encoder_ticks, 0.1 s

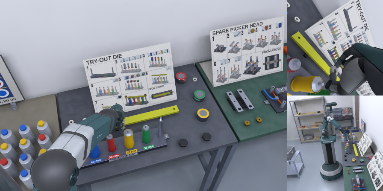R joints -59 10 121 7 -31, 328 439 168, 34 -4 -94, 12 99 1, 8, tips 18 31 106, 18 64 108, 6 45 63. Torso joints 625. Base. Camera 226 -234 1166, 17 61 -77, 96 -29 -1
1376,2164,3428,2127,1698,8,18,31,106,18,64,108,6,45,63,625,0,0,2048

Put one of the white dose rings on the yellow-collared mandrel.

1406,2165,3464,2093,1693,0,18,36,104,19,59,105,6,45,64,625,0,0,2048
